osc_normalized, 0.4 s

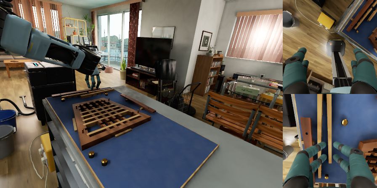R 587 -172 77, 0 0 -100, -48 -88 0, 17, tips 19 -17 131, 19 16 131, -19 16 131, -19 -16 131. L 385 145 308, 0 0 -100, 0 -100 0, 112, tips 19 66 131, 19 -66 131, -19 -66 131, -19 66 131. Base. Camera -172 -666 372, 91 21 -35, 25 -97 8

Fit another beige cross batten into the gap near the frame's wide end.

[-0.005, 0.002, -0.167, 0.000, 0.000, 0.000, 0.70, 0.000, 0.000, 0.000, 0.000, 0.000, 0.000, 0.000, 0.000, 0.000, 0.000, 0.000, 0.000, 0.000, 0.000, 0.000, 0.000, 0.000, 0.000, -1.00, 0.000, 0.000, 0.000, 0.000, 0.000, 0.000, 0.000, 0.000, 0.000, 0.000, 0.000, 0.000, 0.000, 0.000, 0.000]
